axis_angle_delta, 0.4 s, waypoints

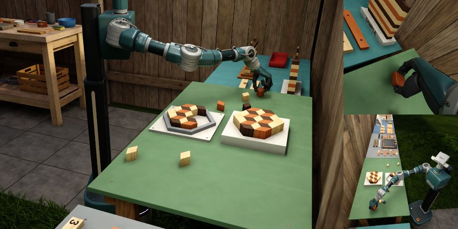R 776 -65 39, 0 0 -100, 99 14 0, 31, tips 15 23 124, 24 69 125, 6 69 125, -10 40 65, -21 39 59. Base. Camera 298 -1746 650, 1 91 -41, 100 0 1

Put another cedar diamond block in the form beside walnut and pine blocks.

position: -1.9 -2.1 4.6; rotation: 0.02 0.00 -1.00 3.0; gripper: 1.5; thumb: 0.1 1.3 -0.2; index: -0.1 -0.6 -0.1; middle: 0.0 -0.6 -0.1; ring: 0.0 0.0 -0.5; little: 0.1 0.1 -0.4
base: 0.0 0.0 0.0
